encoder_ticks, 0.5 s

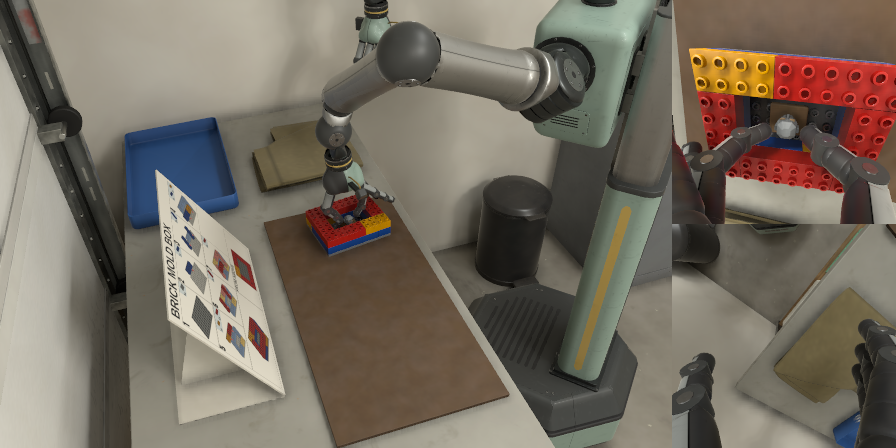R joints 127 -1 -119 78 -69 42 77, 560 23 233, 0 0 -100, 0 100 0, 126, tips 0 -75 145, 23 74 147, 0 74 147, -23 74 147. L joints -39 127 13 114 -48 19 14, 437 392 55, -5 -9 -99, 55 83 -11, 26, tips 0 24 145, 23 -102 129, 0 -19 146, -23 -86 142. Torso joints 671. Base. Camera -160 1326 938, 43 -64 -64, -85 -52 -6
3489,2035,689,2933,1266,2525,2927,126,0,-75,145,23,74,147,0,74,147,-23,74,147,1600,3497,2198,3349,1505,2263,2205,26,0,24,145,23,-102,129,0,-19,146,-23,-86,142,671,0,0,2048

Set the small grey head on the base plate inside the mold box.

3489,2034,688,2931,1266,2526,2926,126,0,-75,145,23,74,147,0,74,147,-23,74,147,1699,3505,2193,3364,1447,2329,2205,27,0,23,145,23,-103,129,0,-22,146,-23,-101,130,671,0,0,2048
